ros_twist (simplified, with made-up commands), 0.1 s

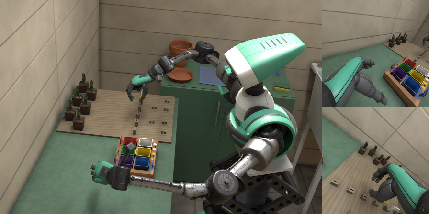R 520 -253 991, 11 -1 -99, 97 -20 11, 26, tips 15 26 125, 24 67 125, 6 67 125, -10 40 66, -21 39 60. L 621 251 983, -34 -61 -72, -87 49 0, 96, tips 15 12 123, 21 -106 124, 4 -106 125, -13 -107 122, -28 -104 102. Base. Camera 632 1388 1964, -12 -84 -52, -99 9 7

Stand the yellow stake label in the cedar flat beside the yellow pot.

right_twist: {linear: {x: -0.060, y: -0.215, z: -0.030}, angular: {x: 0.00, y: 0.06, z: -0.08}}
right_gripper: {position: 0.026}
right_thumb: {thumb_x: 0.000, thumb_y: 0.000, thumb_z: 0.000}
right_index: {index_x: 0.000, index_y: 0.000, index_z: 0.000}
right_middle: {middle_x: 0.000, middle_y: 0.000, middle_z: 0.000}
right_ring: {ring_x: 0.000, ring_y: 0.000, ring_z: 0.000}
right_little: {little_x: 0.000, little_y: 0.000, little_z: 0.000}
left_twist: {linear: {x: 0.000, y: 0.000, z: 0.000}, angular: {x: 0.00, y: 0.00, z: 0.00}}
left_gripper: {position: 0.096}
left_thumb: {thumb_x: 0.000, thumb_y: 0.000, thumb_z: 0.000}
left_index: {index_x: 0.000, index_y: 0.000, index_z: 0.000}
left_middle: {middle_x: 0.000, middle_y: 0.000, middle_z: 0.000}
left_ring: {ring_x: 0.000, ring_y: 0.000, ring_z: 0.000}
left_little: {little_x: 0.000, little_y: 0.000, little_z: 0.000}
cmd_vel: {linear: {x: 0.000, y: 0.000}, angular: {z: 0.00}}
